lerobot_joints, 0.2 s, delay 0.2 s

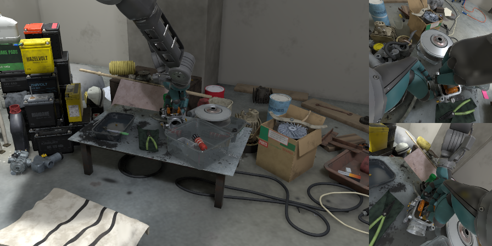R joints 63 -2 -141 40 2 28 73, 483 30 93, 0 1 -100, -2 100 1, 0, tips 18 39 106, 19 53 107, 7 45 63, -10 44 56. L joints 57 16 -135 52 51 9 120, 478 64 59, -28 -70 -66, -89 -8 46, 17, tips 15 -23 124, 15 -67 125, 7 -45 63, -10 -43 56. Torso joints 10. Base. Camera 459 -1126 639, 4 89 -46, 100 -4 2
{"right_j1.pos": 63.2, "right_j2.pos": -2.4, "right_j3.pos": -141.2, "right_j4.pos": 40.2, "right_j5.pos": 1.6, "right_j6.pos": 28.2, "right_j7.pos": 72.8, "right_grip.pos": 0, "right_thumb_x.pos": 18.3, "right_thumb_y.pos": 39.4, "right_thumb_z.pos": 106.0, "right_index_x.pos": 19.0, "right_index_y.pos": 52.7, "right_index_z.pos": 107.4, "right_middle_x.pos": 6.5, "right_middle_y.pos": 44.8, "right_middle_z.pos": 63.3, "right_ring_x.pos": -9.8, "right_ring_y.pos": 43.5, "right_ring_z.pos": 56.2, "left_j1.pos": 57.0, "left_j2.pos": 15.7, "left_j3.pos": -134.5, "left_j4.pos": 52.0, "left_j5.pos": 50.6, "left_j6.pos": 8.7, "left_j7.pos": 119.6, "left_grip.pos": 18, "left_thumb_x.pos": 15.2, "left_thumb_y.pos": -23.5, "left_thumb_z.pos": 124.0, "left_index_x.pos": 14.9, "left_index_y.pos": -66.7, "left_index_z.pos": 125.1, "left_middle_x.pos": 6.8, "left_middle_y.pos": -45.2, "left_middle_z.pos": 63.0, "left_ring_x.pos": -9.9, "left_ring_y.pos": -42.7, "left_ring_z.pos": 56.1, "t1.pos": 9.7, "forward.pos": 0.0, "left.pos": 0.0, "turn_left.pos": 0.0}

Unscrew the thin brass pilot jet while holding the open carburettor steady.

{"right_j1.pos": 62.9, "right_j2.pos": -2.0, "right_j3.pos": -138.5, "right_j4.pos": 40.1, "right_j5.pos": -5.1, "right_j6.pos": 29.1, "right_j7.pos": 76.0, "right_grip.pos": 0, "right_thumb_x.pos": 18.0, "right_thumb_y.pos": 35.6, "right_thumb_z.pos": 105.2, "right_index_x.pos": 19.0, "right_index_y.pos": 55.7, "right_index_z.pos": 106.8, "right_middle_x.pos": 6.5, "right_middle_y.pos": 44.9, "right_middle_z.pos": 64.2, "right_ring_x.pos": -9.8, "right_ring_y.pos": 43.5, "right_ring_z.pos": 56.2, "left_j1.pos": 57.2, "left_j2.pos": 16.1, "left_j3.pos": -134.4, "left_j4.pos": 52.4, "left_j5.pos": 50.6, "left_j6.pos": 8.5, "left_j7.pos": 119.5, "left_grip.pos": 2, "left_thumb_x.pos": 16.4, "left_thumb_y.pos": -33.4, "left_thumb_z.pos": 122.0, "left_index_x.pos": 15.7, "left_index_y.pos": -59.7, "left_index_z.pos": 123.5, "left_middle_x.pos": 6.8, "left_middle_y.pos": -44.7, "left_middle_z.pos": 63.4, "left_ring_x.pos": -9.9, "left_ring_y.pos": -42.8, "left_ring_z.pos": 56.4, "t1.pos": 9.1, "forward.pos": 0.0, "left.pos": 0.0, "turn_left.pos": 0.0}
